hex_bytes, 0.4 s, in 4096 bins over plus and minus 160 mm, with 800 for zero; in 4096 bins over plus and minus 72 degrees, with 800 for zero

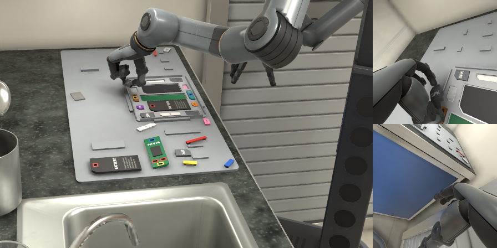R 244 779 1733, 0 100 0, -99 0 16, 96, tips 17 -13 122, 29 106 123, 6 107 125, -18 107 121. L -120 689 1477, 3 100 6, 87 1 -49, 15, tips 17 -24 108, 26 -67 110, 6 -44 65, -13 -42 57. Camera 1546, 2 48 88, 100 -5 0

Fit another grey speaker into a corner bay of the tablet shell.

801800800800800800000800800800800800800800800800800800800C47A328527EF83A490FDA800800800800800800800800800800800800
